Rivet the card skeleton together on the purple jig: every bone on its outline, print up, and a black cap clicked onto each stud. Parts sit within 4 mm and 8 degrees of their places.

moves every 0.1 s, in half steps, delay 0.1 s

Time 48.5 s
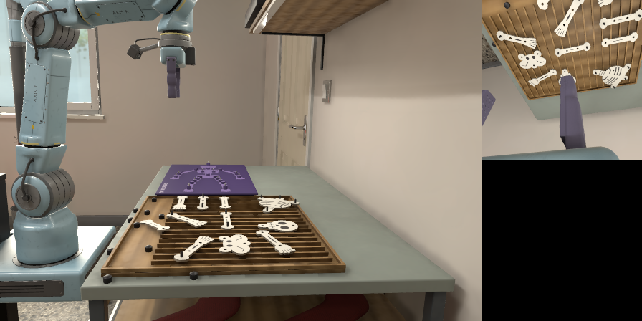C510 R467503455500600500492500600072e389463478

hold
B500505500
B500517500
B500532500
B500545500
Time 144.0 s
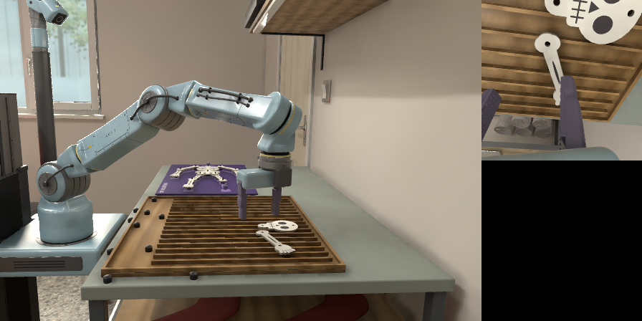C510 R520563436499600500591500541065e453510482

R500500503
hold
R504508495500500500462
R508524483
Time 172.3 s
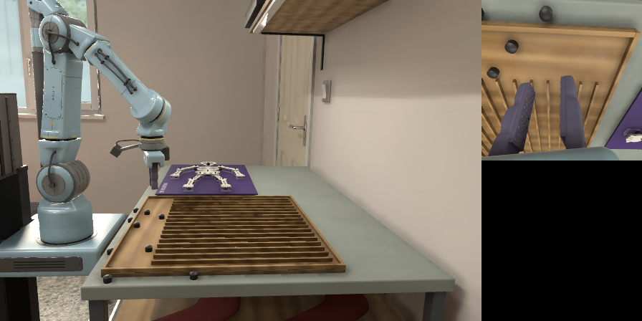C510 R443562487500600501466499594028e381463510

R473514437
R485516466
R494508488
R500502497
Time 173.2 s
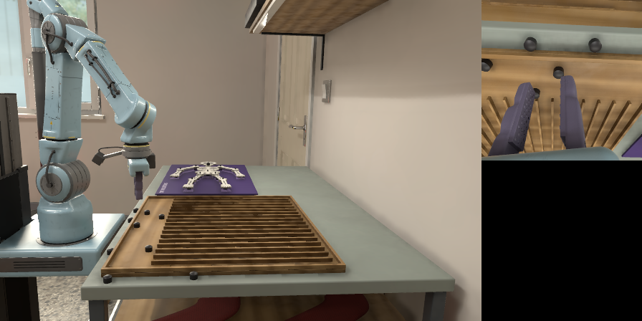C510 R439565475500600500466500594028e384463508

R517536508
R509530504
R506526502
R502518501
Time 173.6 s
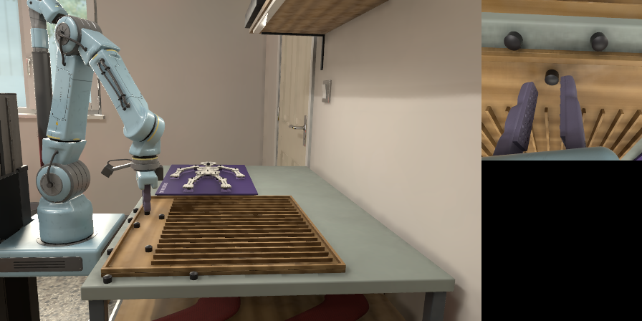C510 R443573477500600500466500594025e393465507

R500512500
hold
hold
hold
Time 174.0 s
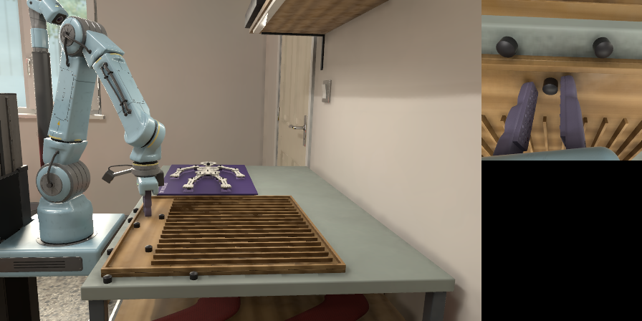C510 R443576477500600500467500594025e395465507

R500500500500500500475
hold
hold
hold
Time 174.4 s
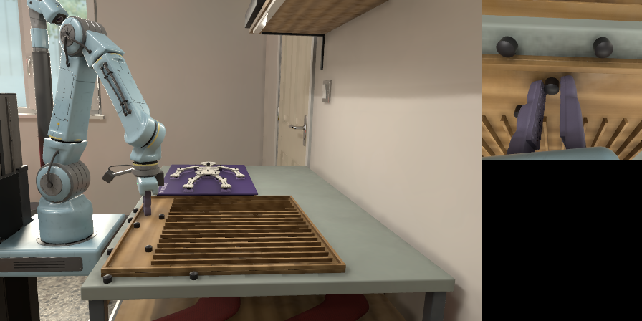C510 R443576477500600500467500594014e395465507

hold
hold
R500492500
R500478500
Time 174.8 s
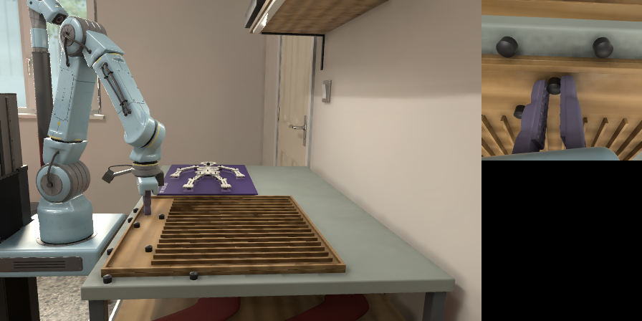C510 R443576477500600500467500594013e395465507

R506460509
R514446528
R524446558
R534458591
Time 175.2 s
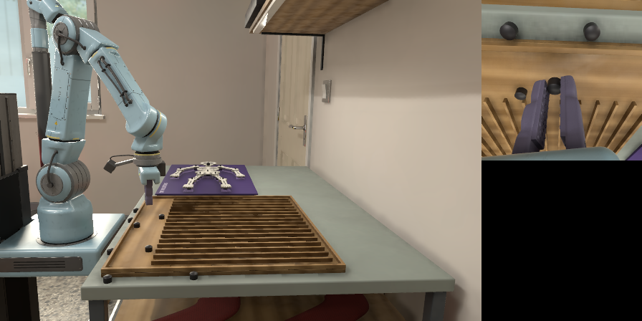C510 R444568480500600500467500594013e389464508

R534474614
R527488623
R517494626
R506498630
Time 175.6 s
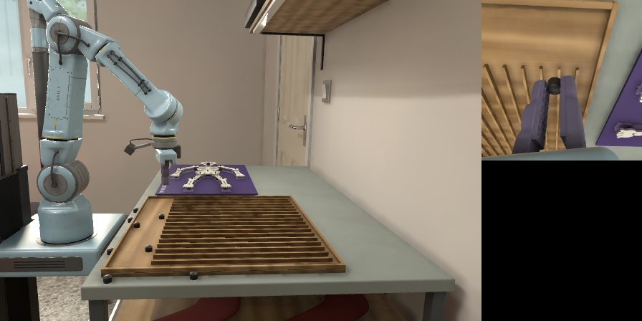C510 R451562502500600500467500594013e385463512

R493500628
R483502628
R487502626
R500500628
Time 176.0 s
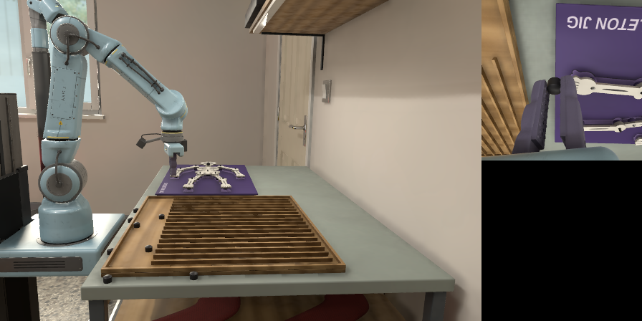C510 R450562530500600500467500594013e384463516

R512500630
R515500629
R513500628500500500500
R513500628
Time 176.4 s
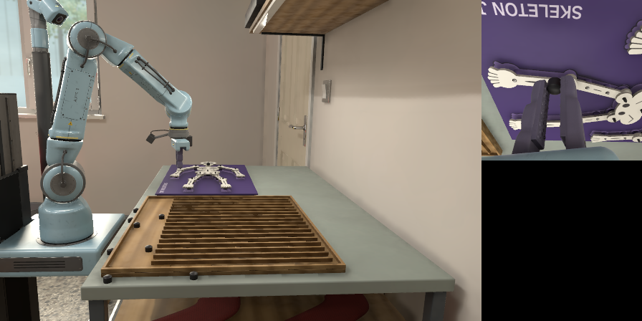C510 R451562558500600500467500594013e392465524

R515502629
R515502629e543526568
R514500627
R513500628
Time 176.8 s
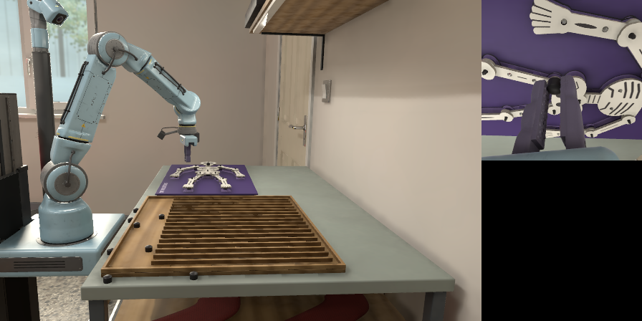C510 R453562586500600499467501594013e403470537

R513504618
R510510598
R507516570
R504524541
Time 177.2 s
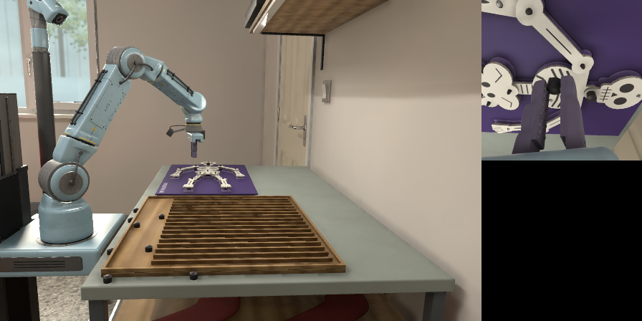C510 R456563612500600499467501594013e411478552

R504520518
R504510505
hold
hold
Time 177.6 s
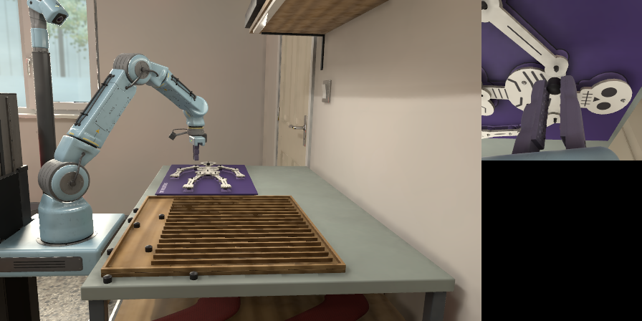C510 R456566617500600500467500594013e413481557

R498508499
R497518500
R499520502
R500516500
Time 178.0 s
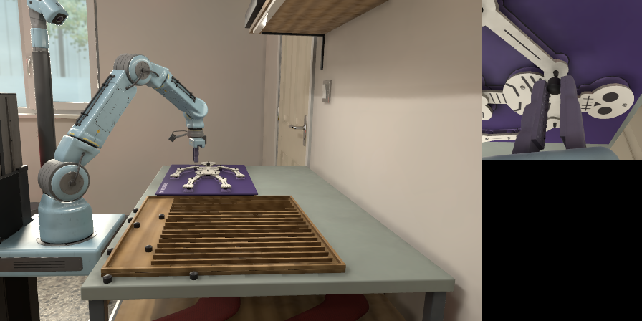C510 R456569617500600500467500594013e413482557

R500514500
R500516500
R500518500
R500520500
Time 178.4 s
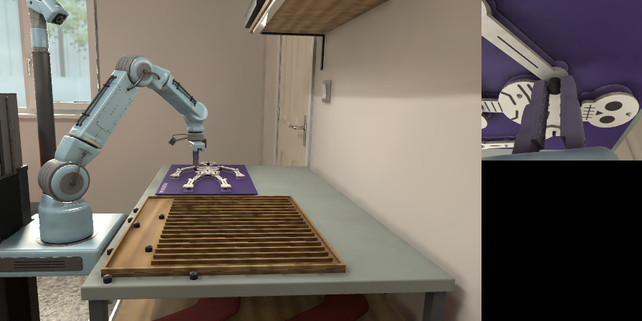C510 R456572617500600500467500594013e414483558

R500522500
R500528500
hold
R500524500
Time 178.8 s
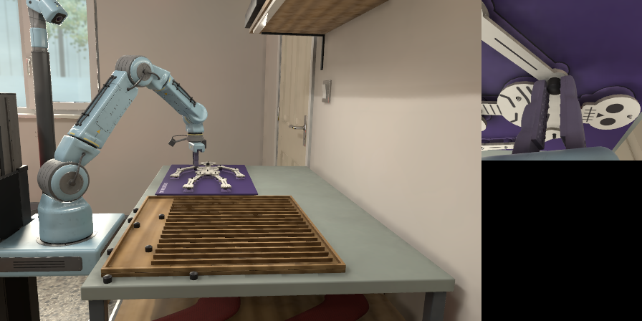C510 R456573617501600500467500594013e414483558

R500512500
R500500500
R500498500
hold
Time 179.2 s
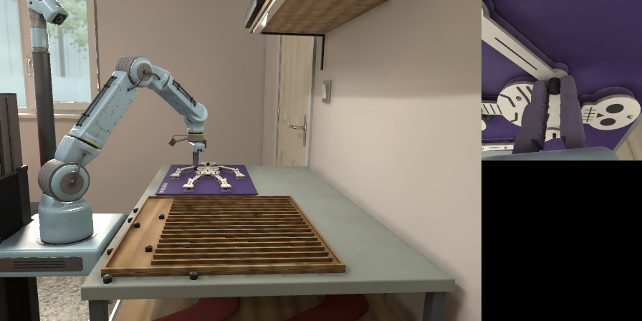C510 R456573617500600500467500594013e414483558

hold
hold
R500498500500500500515
hold
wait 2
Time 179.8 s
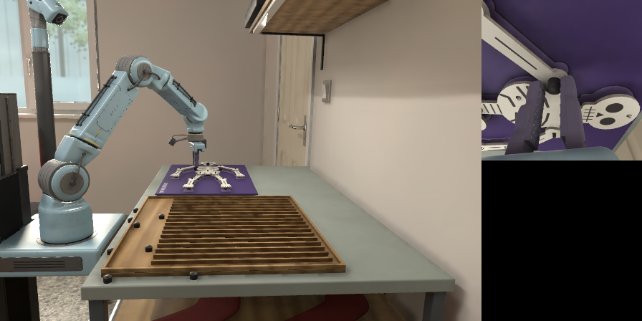C510 R456572617500600500467500594022e414483558

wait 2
R499500502
R499498504
R499488504
R499476502
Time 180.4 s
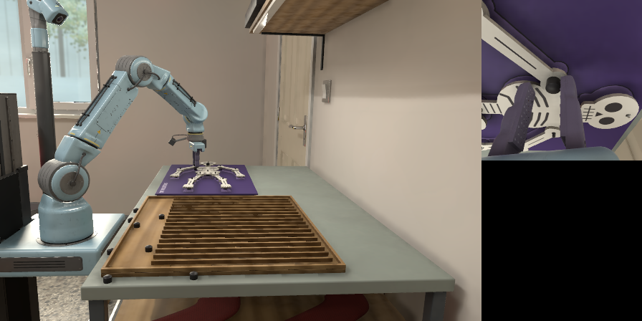C510 R456572618500600500467500594028e414483558

R498464486
R497458460500502500500
R497462425500504500500
R494476395500506500500
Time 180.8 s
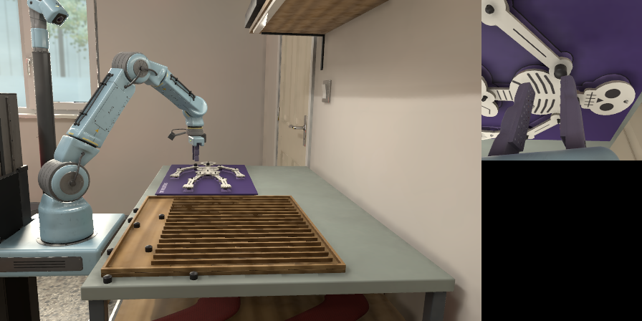C510 R456565614500600500467500594028e412479554

R493488377500506500500
R493496371500506500500
R494500370500506500500
R495500371500506500500
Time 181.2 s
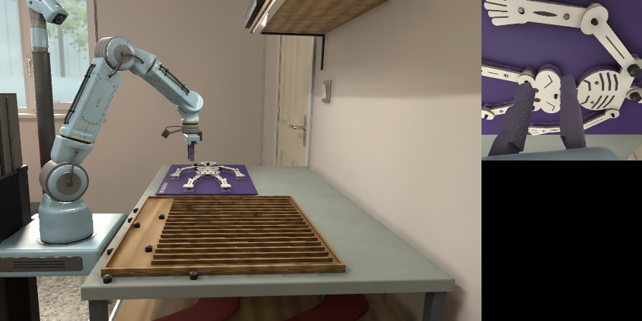C510 R455562589500600500471500596028e404470538

R494500370500506500500
R493500371499506502500
R494500372497508500500
R494500372498508499500
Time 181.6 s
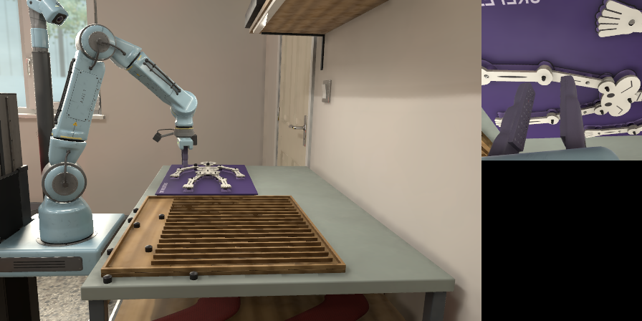C510 R453562561500600501476499597028e394465525

R493500371500506500500
R494500372499506502500
R497502372499508502500
R501500373500508500500
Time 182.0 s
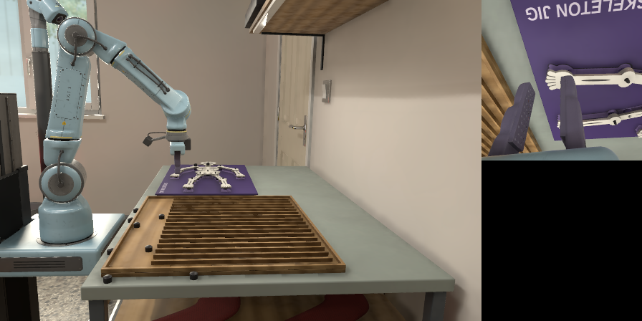C510 R452562533500600500481500598028e387463517

R500500372498506499500
R493500371498506499500
R490500372499506502500
R491500370499508502500
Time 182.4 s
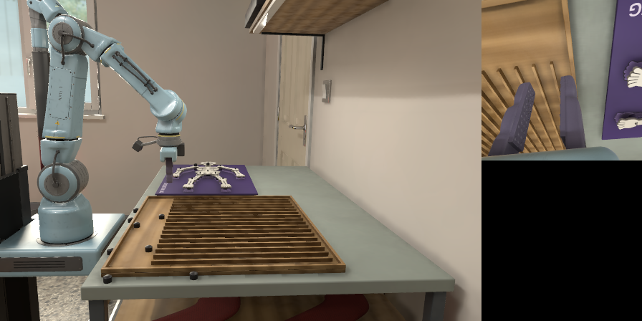C510 R452562505500600500486500599028e385463513

R493500374
R494500382498504499500
R497506405498504499500
R497514435
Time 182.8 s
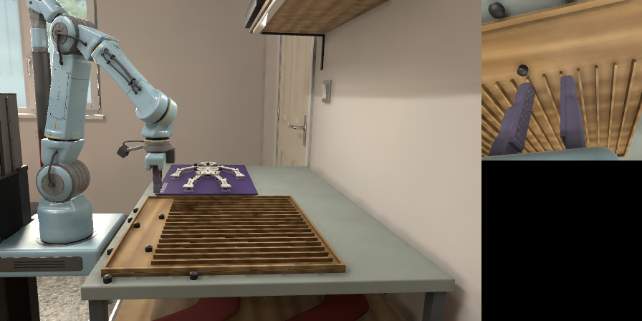C510 R450562478500600500490500600028e389464508

R499516462
R501508486500502500500
R501502498
hold
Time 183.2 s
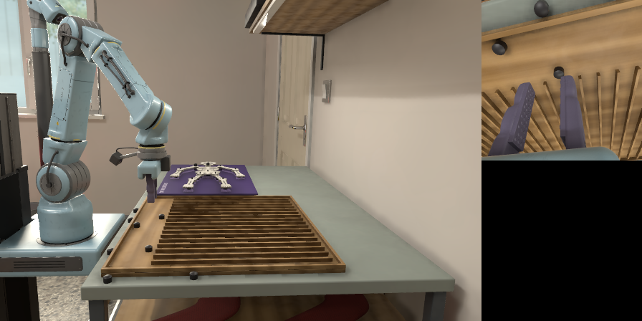C510 R449564468500600500492500600028e394465506

hold
R513516502500500500497
R525532504
R526540505
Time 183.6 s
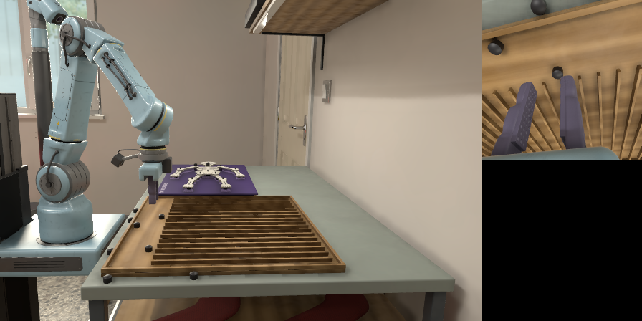C510 R451567469500600500492500600025e396465506

R518536503
R510532503
R504526501
R500518500
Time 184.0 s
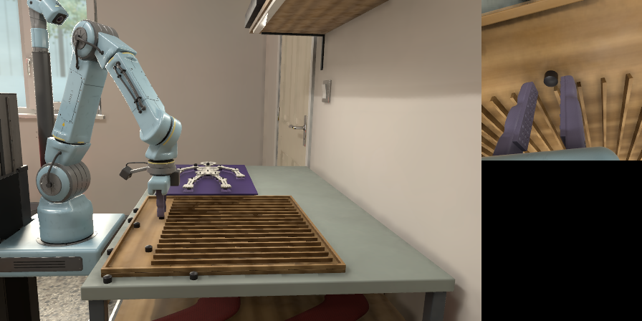C510 R455574470500600500492500600025e404468504

R500512500
hold
hold
hold
R500500500499500502475
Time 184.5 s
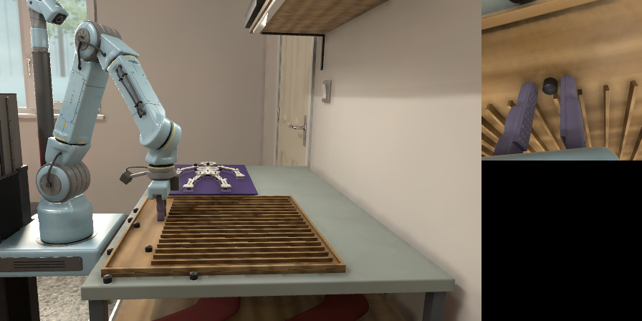C510 R455576470500600500492500600025e406469504

hold
hold
hold
hold
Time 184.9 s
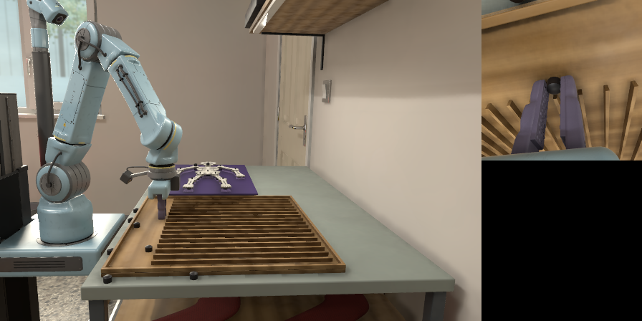C510 R455576470500600500492500600013e406469504

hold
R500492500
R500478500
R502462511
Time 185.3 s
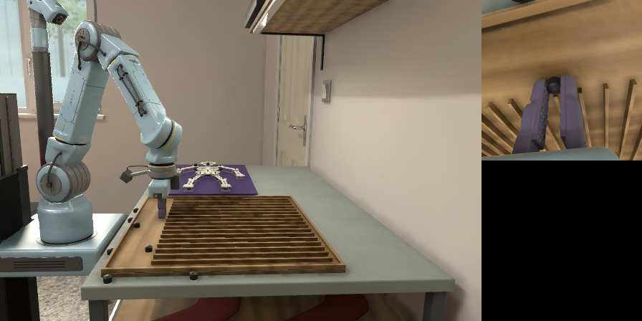C510 R455575470499600500492500600013e406468504

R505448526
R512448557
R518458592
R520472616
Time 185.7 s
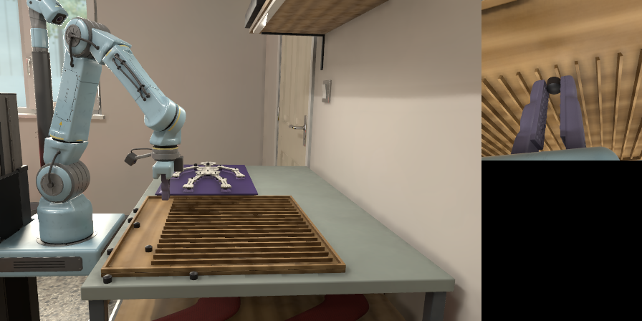C510 R456565478500600500492500600014e398466508

R522486623
R524494624
R524498624
R523500625501498498500
